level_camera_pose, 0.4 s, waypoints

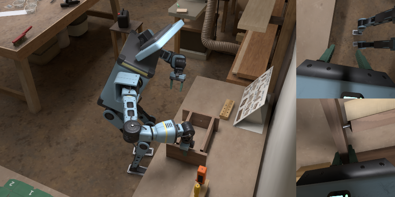R 153 1442 1070, -1 100 0, 40 0 92, 18. L 137 1454 1673, -15 93 -34, -91 1 42, 66. Base. Camera 2312, -3 68 73, 100 5 0
R538861518499600500540500592018 L534864668485593466409501542066 B500500500

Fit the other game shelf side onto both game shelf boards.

R538860517499600500540500592000
